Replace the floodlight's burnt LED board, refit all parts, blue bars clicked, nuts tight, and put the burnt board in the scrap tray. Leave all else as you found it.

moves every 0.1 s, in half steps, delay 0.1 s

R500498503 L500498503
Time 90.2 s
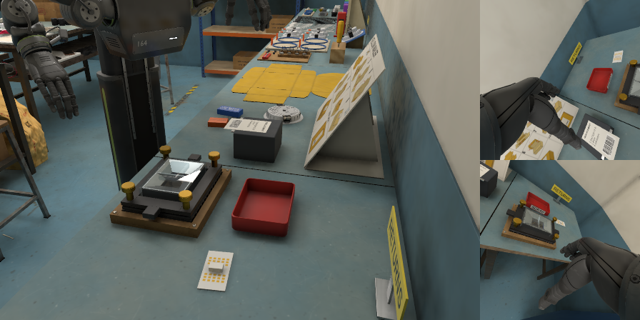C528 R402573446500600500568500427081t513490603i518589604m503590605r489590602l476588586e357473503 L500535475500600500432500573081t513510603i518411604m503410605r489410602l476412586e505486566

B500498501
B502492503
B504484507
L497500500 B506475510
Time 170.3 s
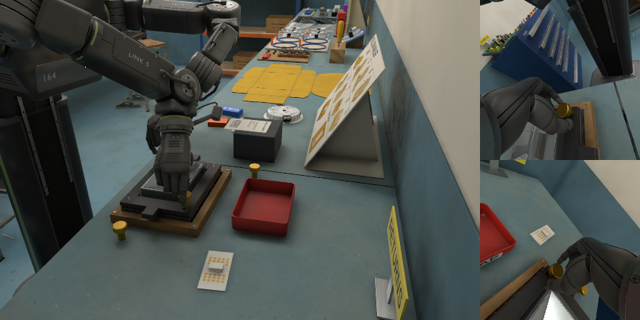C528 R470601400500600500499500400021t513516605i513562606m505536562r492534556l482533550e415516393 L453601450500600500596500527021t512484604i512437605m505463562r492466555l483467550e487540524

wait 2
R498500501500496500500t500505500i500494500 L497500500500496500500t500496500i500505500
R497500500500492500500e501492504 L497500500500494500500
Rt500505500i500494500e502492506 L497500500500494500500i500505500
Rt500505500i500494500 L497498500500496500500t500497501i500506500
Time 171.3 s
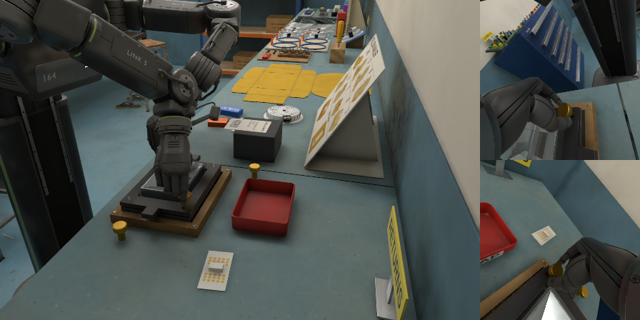C528 R470601400500600500504500400013t513520605i513555606m506536562r492534556l482533550e414514394 L453601450500600500595500533014t512480605i512444606m505463562r492466555l483467550e487540525

R497498503500402500500t500516496i502485495e443500441 L500500503499402498500t501484496i502514495m500500497r500500497l500500498
R497498503500390500500m500500497l501500498e420528413 L500498500499390498500t502485496i502515495
R497498503502386499500m500500497r500500498l501500498e405556402 L498498501500388500500t504486496m500500497l501500498e501452533
R497498500502388499500t497513496r500500498e398568406 L498498501498388501500t506486497r500500498l501500498
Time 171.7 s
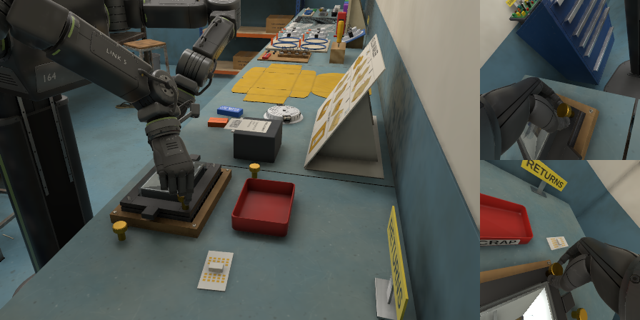C528 R470601400499600500557501418010t517523604i512555606m506536559r492533553l483533548e403515382 L453601450502600501563498578011t509478604i513446605m505463559r492466552l482467548e488531534

R497496500500386497500t495513496m500500497r500500498l500500498e402564423 L494498502498388501500m500500497r500500498
R497498500500380497500e413548442 L494498502497378500500t508487497r500500498l500500498
R496498501502370499500i503484495m500500497r500500498l500500498e431530461 L493498501497370500500
R494498499502376499500 L494496499494374499500t509487496m500500498r500500498l500500498
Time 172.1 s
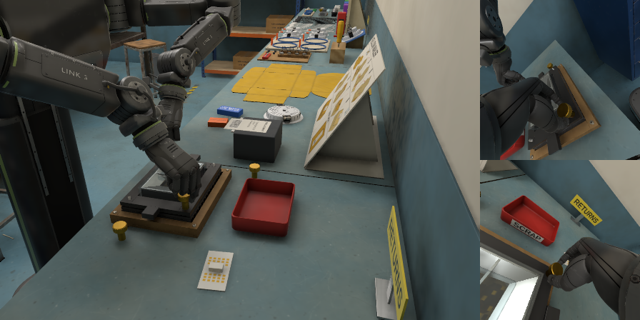C528 R470601400498600500593501463010t514523604i512555606m506536556r492533551l483533546e391522373 L453601450501600503512497599010t508477604i513446605m505463556r492466551l483467546e488534536

R496496498502390496500e480502491 L494496499494386499500e496538433
R499496496501404494500t500511497m500501499r500501498l500501499e487532490 L493496498497398500500e497496412
R499498496500404497500e491538492 L489496496500402500500t509486497i502513496m500499498r499499499l500499499e485410367
R497498497502396499500i503482494e502586493 L489498496502396499500e459344329
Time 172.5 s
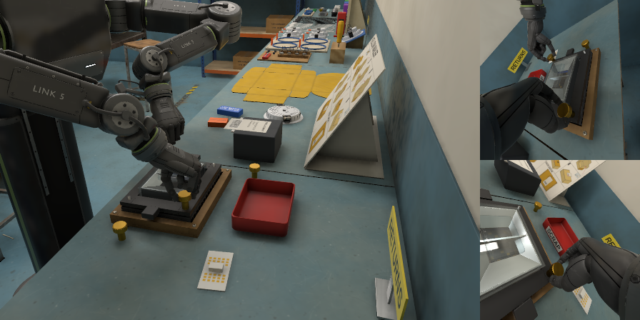C528 R470601400498600499596502528010t512524604i513556606m506537554r492533549l482533544e385524370 L453601450499600500446499584011t509478604i513446605m506463555r492467549l483467544e487541528

R496498498503386500500 L493498495502386496500e428318313
R496498498504374499500 L497498497502372496500t510488497r500499499l500499499e398344322
R493498498504368499500t500513496i501484495r500501499l500501499 L497496497502368496500e393390353
R494498499504376499500 L497496497502376496500i503516495r500499499e409434391
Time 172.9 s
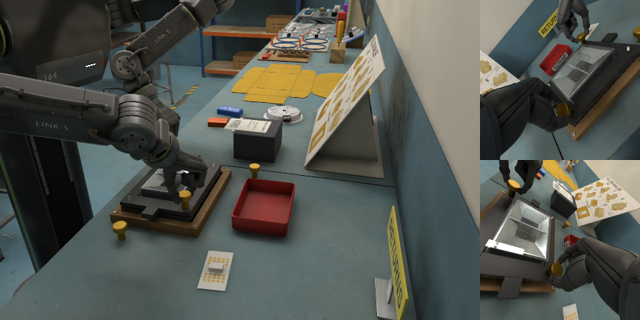C528 R470601400499600498561502579011t513523604i515556606m506537553r492534548l482534544e388536370 L453601450498600500407498537011t509476604i512444606m506462553r491466548l482466543e478516501

R497498500504398502500 L496498495500398497500e429462424
R497498500504436502500 L496498493502436499500
R497496500501470502500t502510497i502482494r499501499 L496498493500468500500
hold
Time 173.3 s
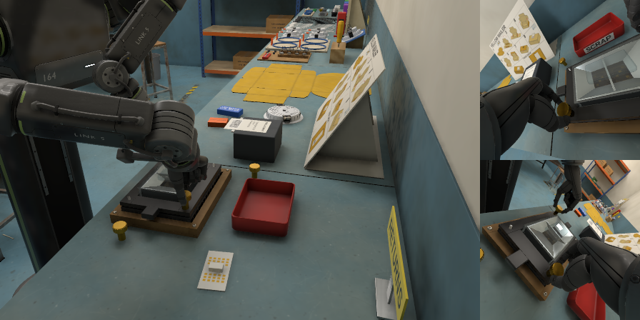C528 R470601400500600500504500600010t511524604i513557606m506537553r492535547l482535543e400542377 L453601451500600500403500476011t511477604i513444606m506462553r492465547l482465543e466507486

Re508490504
hold
hold
Rt502512497
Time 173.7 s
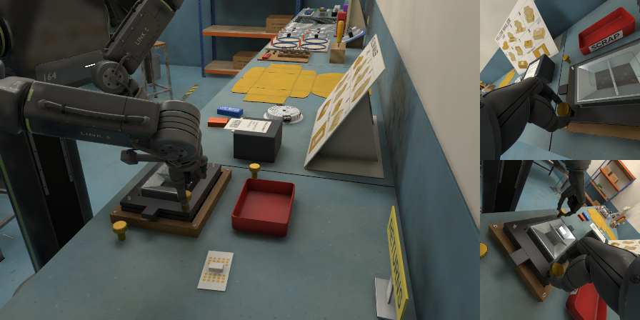C528 R470601400500600500500500600011t512523604i513556606m506537553r491536547l482535543e401541378 L453601451499600500404499471011t512477604i513444606m506462553r492465547l482465543e465507485

R497500500500500500500 L497500500
hold
hold
L499498496
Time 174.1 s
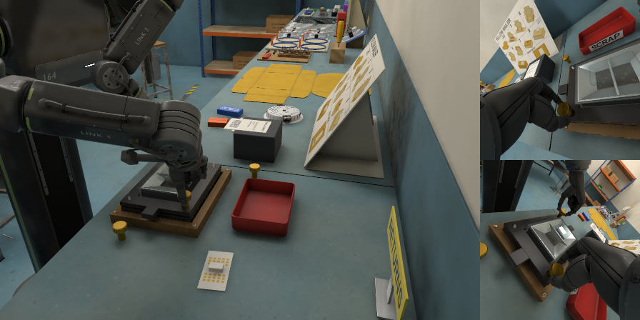C528 R470601400500600500499500600011t512523604i513556606m506537553r491536547l482535543e401540378 L453601451499600500404499472011t513477604i513444605m506462553r492465547l482465543e465507486

hold
R497500500500500500500 L497500500
hold
Rt503512497
